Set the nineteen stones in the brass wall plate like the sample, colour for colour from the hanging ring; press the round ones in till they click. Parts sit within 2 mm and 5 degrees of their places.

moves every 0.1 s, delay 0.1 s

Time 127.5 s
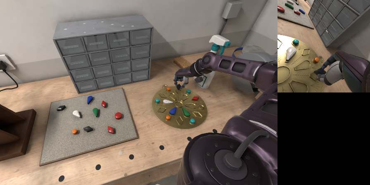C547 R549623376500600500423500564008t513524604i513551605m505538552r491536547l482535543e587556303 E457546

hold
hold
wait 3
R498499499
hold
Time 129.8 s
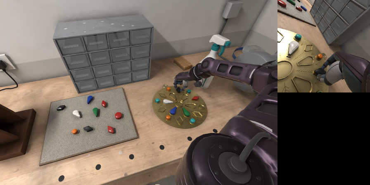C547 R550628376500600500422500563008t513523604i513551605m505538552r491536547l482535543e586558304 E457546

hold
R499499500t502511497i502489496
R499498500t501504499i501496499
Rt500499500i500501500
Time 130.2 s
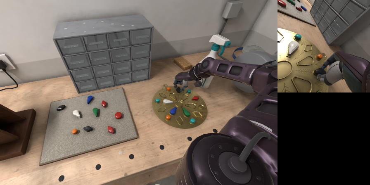C547 R550628376500600500422500563009t513523604i513551605m505538552r491536547l482535543e586558304 E457546

R499497499t500497500i500503500
R499491499t499495500i499505500
R496484498500499500500t500489500i500513499m500499504r500498502l500499503
R483479496501496500500t500492500i500511500r500498505l500499502
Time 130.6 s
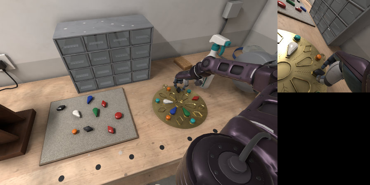C547 R550626376500600501422499563014t513519604i513555606m505538552r491536547l482535543e586558303 E457546

R466478494502492499500t500497500i500507500m500499507r500499504l500499504
R449481490502489499500m500499506l501498503
R437485486502487499500m500500505r500500502l501498503
R432489482502487498500l501499503
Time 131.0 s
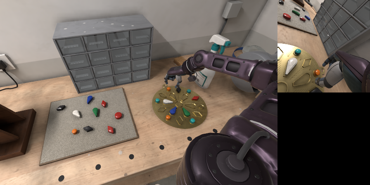C547 R536618373501600503416499554023t513514604i513564605m505536560r491534551l482533547e586557304 E457546

R431490480502486498500m500501502
R432491478502486498500r500500502
R433492478503486499500m500500501l500500501
R432494479504486499500l500500501
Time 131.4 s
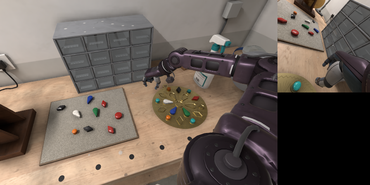C547 R509614366503600506407500537023t513515604i513564606m505537562r491534554l482533549e580556312 E457546

R431496480505486498500r500500501e465500530
R430499482507486498500
R430501485508488498500e453498530
R432505490508490498500e448500528
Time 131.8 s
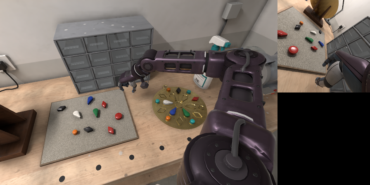C547 R482615359503599515402501519023t513515604i513564606m505537563r491534555l482533550e566558323 E457546

R433506495509492499500e442500525
R434510499509495499500e440504520
R435512502509497500500e439507515
R443513503507499500500e445512509
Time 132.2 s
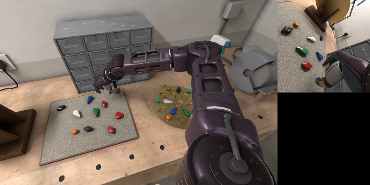C547 R456617358504596526400502509023t513515604i513564606m505536563r491534555l482533550e544557333 E457546

R454512504506501500500e455512504
R469510503505502501500e470510501
R482508501504502501500e482507500
R493504500
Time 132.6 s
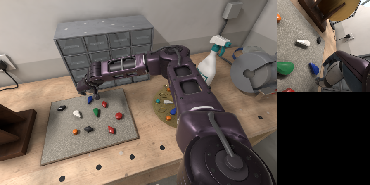C547 R439622359504594533401501510023t513515604i513564606m505536563r491534555l482533550e525562336 E457546

hold
hold
R500499499
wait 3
R502499499
hold
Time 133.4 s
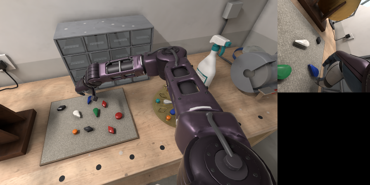C547 R438622360504594534401500511023t513515604i513564606m505536563r491534555l482533550e523562336 E457546

hold
hold
R499505498500501501500t500505500i500495500
R499510498
R499513498i500494500
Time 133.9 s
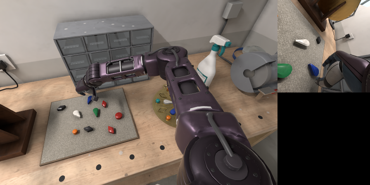C547 R438623360504594534401500511022t513515604i513564606m505536562r491534555l482533550e523563336 E457546

R500511499t500504500i500494500
R500507499t500504500i500494500
Ri500494500
Rt500504500i500494500
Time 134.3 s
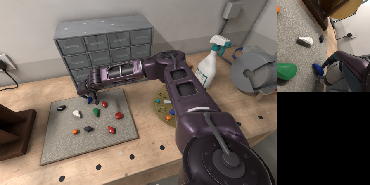C547 R438627360504594534401500512013t513521604i513556606m505536562r491534555l482533550e523565335 E457546

Rt500502500i500497499
Rt500507498i501492497m500500499r500500499l500500499
Rt501513496i502487495m500500497r500500498l501500498
Rt501515495i502485495
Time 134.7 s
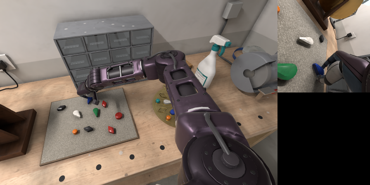C547 R438627360504594534401499512011t513521605i513554605m505536562r491534555l482533550e523565335 E457546

Rt501516496m500500497r500500498l501501498
R500499498m500500497r500500498l501500498
R500495498r500500498
R500487499m500500497r500500498l500500498
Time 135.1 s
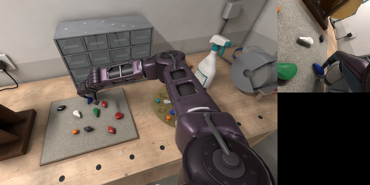C547 R438627360504594534401499512010t512523604i513553605m505537559r491534552l482533547e523565335 E457546

R510481498
R528479495499501499500m500500497r500500498l500500498
R547482494498502499500
R560485496498504499500m500500498r500501498l500501498
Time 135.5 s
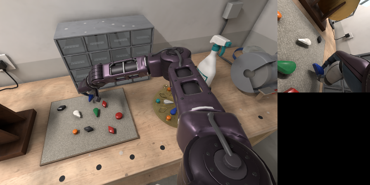C547 R443622359504594534401500512010t512523604i513553605m505537556r491534550l482533546e529562336 E457546

R566489499498506500500
R568491503498507500500
R569493507498508500500m500501499r500501499l500501499
R569494509499509500500
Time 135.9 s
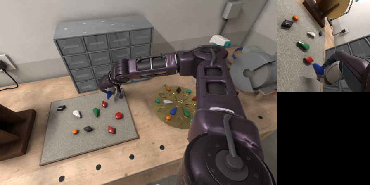C547 R467617359506595531402500519010t512523604i513553605m505537554r491535548l482534544e551560331 E457546

R570495510499510500500
R569496511499511499500
R569499510499511499500
R570501509500512499500
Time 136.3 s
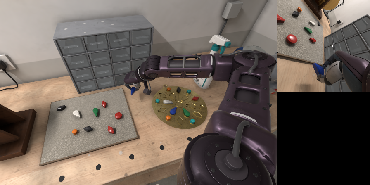C547 R494615363510595529405500532010t512523604i513553605m505538553r492535548l482535543e572558319 E457546

R570503507501512499500
R570505505501512498500
R570508502501512498500
R570511499501512498500
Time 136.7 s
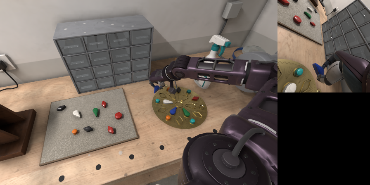C547 R523616366515595528411501546010t512523604i513553605m505538553r492535548l482535543e586555304 E457546

R564512497501512499500e521505464
R555512495502511499500e516508469
R540510495501510500500e511506477
R527508496501508499500e506500487
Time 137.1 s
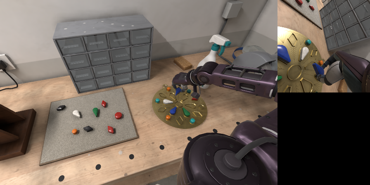C547 R548620366520594526420500560010t512523604i513553605m505538553r492535548l482535543e594555290 E457546

R513506498e503501494
R504502500501502500500
hold
hold
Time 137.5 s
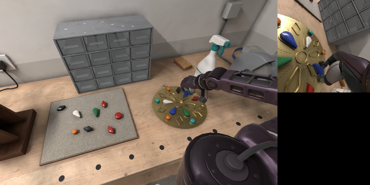C547 R557623365522594526425500566010t512523604i513553605m505538553r492535548l482535543e596556286 E457546

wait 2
R498500500
R497500500
hold
R498500500
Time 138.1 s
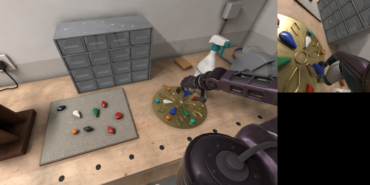C547 R556623365522594526425500566010t512523604i513553605m505538553r492535548l482535543e596556286 E457546

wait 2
R499501500
R499503500
R499508500
R499512500
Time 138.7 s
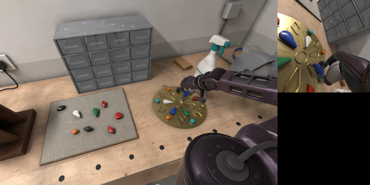C547 R556624365522594526425500566010t512523604i513553605m505538553r492536548l482535543e596556286 E457546

R498512500499499500500
R499509500
R500506500
hold
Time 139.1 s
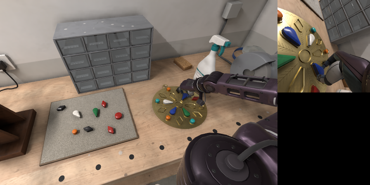C547 R556628365522594525424500565010t513523604i513553605m505538553r492535548l482535543e595556288 E457546

R499502500
R498502498
R498503499
hold
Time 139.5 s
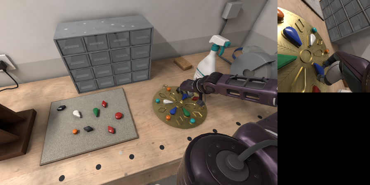C547 R556629365522594525424500565010t512523604i513553605m505538553r492536548l482535543e595557289 E457546

R499501500
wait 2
R499500500t501508498i501493498
R499499500t499500500i500499500
Rt500498500i500502500
R499497500t500496500i500504500
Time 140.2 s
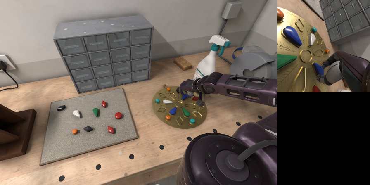C547 R556629365522594525424500565011t512522604i513554605m505538553r492535548l482535543e595557289 E457546

R499491500t500492500i500509500m500500502r500500501l500500501
R496483499500499500500m500501503r500499504l500499503
R481478498497496500500t500497500m500500505r500499503
R464477496495494500500m500500505r500498503l501499504e496498510
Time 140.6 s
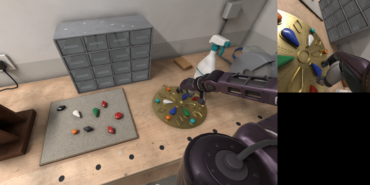C547 R556625365522594525424500565022t512516605i513562606m505538555r492535549l481535544e595555288 E457546

R445481495493492500500m500500504r500498503l500500503e489502522
R433485493492492500500m500499504e483504533
R426488491491493501500m500499503r500500502e477504541
R425490491491494501500r500501503l501499502
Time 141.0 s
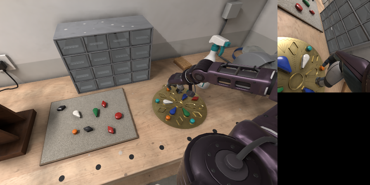C547 R537618363520596519418505557023t512515605i513564606m505538560r492533553l481534548e591556296 E457546

R426493490492494501500r500501502
R427494490492493502500l501500501
R427495490493493502500l500500501
R428496490493494503500
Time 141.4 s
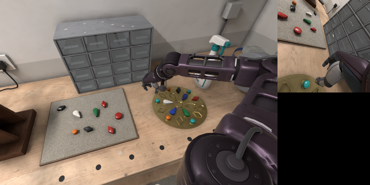C547 R508615359517598510413510549022t512515605i513564606m505537562r492534555l482533550e579557313 E457546

R428498489494495503500
R428499488495495503500
R429501489497495503500e446501527
R428502489498496504500e442500523
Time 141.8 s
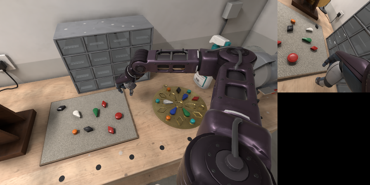C547 R480614355513599502410511541022t512515605i513564606m505537562r492534555l482533550e559558327 E457546

R429504489499497504500
R430505489499498504500i500499500
R430506489500499505500
R429507490501500505500
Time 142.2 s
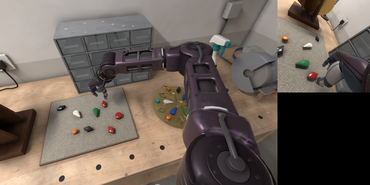C547 R452615351509600499407509537022t512516605i513564606m505537562r492534555l482533550e535559335 E457546

R429509490501502504500
R432510491501503504500
R440510493502504504500e445509488
R451509494502505504500e455507487
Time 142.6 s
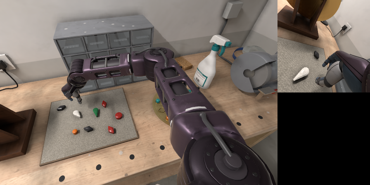C547 R424619347504600499408504538022t512516605i513563606m505537562r492534555l482533550e510563334 E457546

R467507496501505503500e470506489
R481505498500504502500e481505493
R492502500500503501500
hold
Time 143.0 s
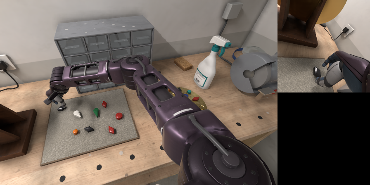C547 R409622345501600499410501544022t512516605i513563606m505537562r492534555l482533550e496566330 E457546

hold
hold
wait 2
R501499499
hold
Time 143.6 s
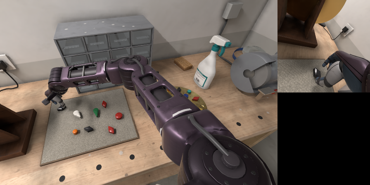C547 R408623345500600499411501545022t512516605i513563606m505537562r492534555l482533550e495566330 E457546

hold
hold
R500504498501500500500t500505500i500494500
R500510498
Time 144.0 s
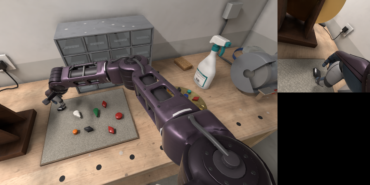C547 R408623346500600499411500545022t512516605i513563606m505537562r492534555l482533550e495566330 E457546

R500513498501500501500t500505500i500494500
R500511499t500505500i500494500
R500506499t500504500i500494500
Rt500504500i500494500
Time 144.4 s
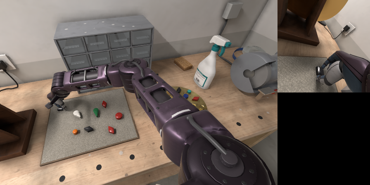C547 R408627345499600500411499545012t512522605i513555606m505537562r492534555l482533550e495569329 E457546

Rt500504500i500493500
Rt501504499i501495498l500500499
Rt501509497i502490496m500500498r500500498l500500498
Rt502515495i503485494m500500497l501500498
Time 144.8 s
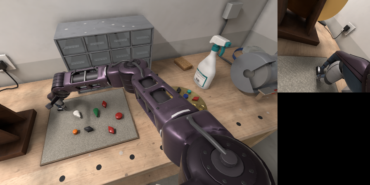C547 R408627345499600501411499545009t512523605i513552606m505537562r492534555l482533550e495569329 E457546

Rt501516495r500500497l501500498
Rm500500497l501500498
Rm500500497r500500498
R500495498t502515496r500500498l500500498
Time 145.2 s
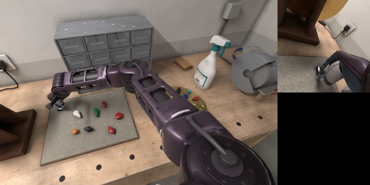C547 R408627345499600500411499545008t512524604i514552605m505537558r492534552l483533547e495569329 E457546

R500487498
R510481500500498500500m500500498r500500498l500500498
R527480502499495500500
R546483504499495500500m500500498r500500498l500501498
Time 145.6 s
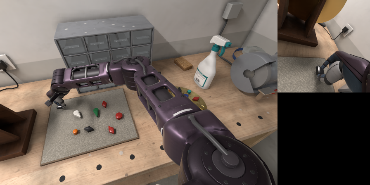C547 R411623346499600501410499543008t512524604i514552605m505537556r492533550l482533546e497567330 E457546

R560487504499496499500m500500498r500501498
R567490504498498499500e564488510
R569493502498500499500
R569494501498502499500
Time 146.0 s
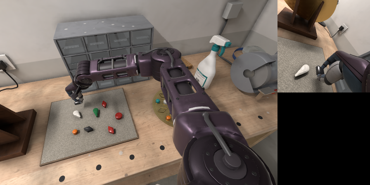C547 R434618348500600499408500540008t512524604i514552605m506537554r492534548l482534544e518563335 E457546

R569495500499504499500t503514496m500501499r500501499l500501499
R570496500499505499500
R571497499499506499500
R570498498499507499500
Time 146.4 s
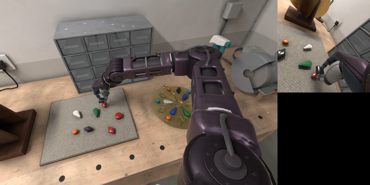C547 R461616348500600498410501545008t513524604i514552605m506538553r492535547l482535543e545561333 E457546

R570500497499508499500r499501499
R569502496500508499500
R570504495500508499500
R568506494501509499500
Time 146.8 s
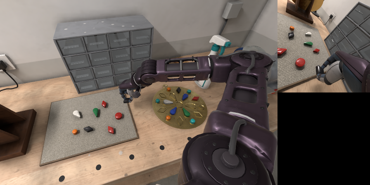C547 R488616347500600498416501554008t514524604i514552605m506538553r491536547l482535543e569558321 E457546

R568508494501510500500
R564510494501509500500e538492453
R556511494501508499500e530494457
R541511496501507499500
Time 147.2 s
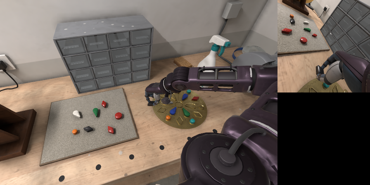C547 R515619346499600500423500564008t514524604i514552605m506538553r491536547l482535543e587554303 E457546

R527510498500505499500
R514506499500503500500
R505503499
hold
